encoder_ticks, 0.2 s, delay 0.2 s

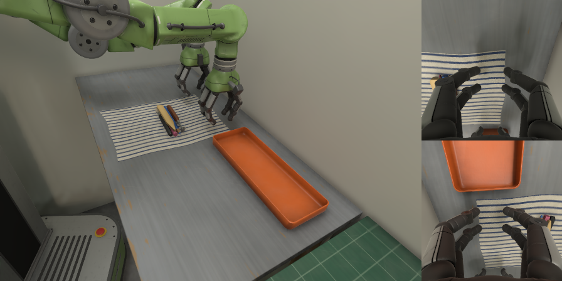R joints -32 58 3 25 148 103 -23, 598 127 50, 0 0 -100, -92 -39 0, 40, tips 18 -28 147, 18 28 147, -18 28 147, -18 -28 147. L joints 13 6 34 70 124 143 -46, 526 297 51, 0 0 -100, 92 38 0, 40, tips 18 28 147, 18 -28 146, -18 -28 146, -18 28 146. Torso joints 717. Base. Camera 492 -503 448, 11 78 -61, 99 -8 7
1682,2704,2084,2331,3727,3222,1788,40,18,-28,147,18,28,147,-18,28,147,-18,-28,147,2191,2122,2436,2842,3463,3671,1526,40,18,28,147,18,-28,146,-18,-28,146,-18,28,146,717,0,0,2048

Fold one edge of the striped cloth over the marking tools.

1702,2564,2204,2423,3678,3322,1757,40,18,-28,147,18,28,147,-18,28,147,-18,-28,147,2159,2116,2439,2848,3462,3668,1522,41,18,29,146,18,-28,146,-18,-28,146,-18,27,146,717,12,-6,2079
